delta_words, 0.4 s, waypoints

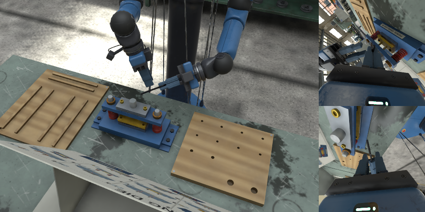R -32 698 727, 34 92 -18, -8 22 97, 22. L 18 721 724, -93 34 -16, 36 68 -64, 5. Base. Camera 842, 1 75 66, 100 -1 0

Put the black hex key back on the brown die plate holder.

R right 3 up 1 near 2 tipaway 0 L down 3 away 2 tipleft 1 close 5 B500500500
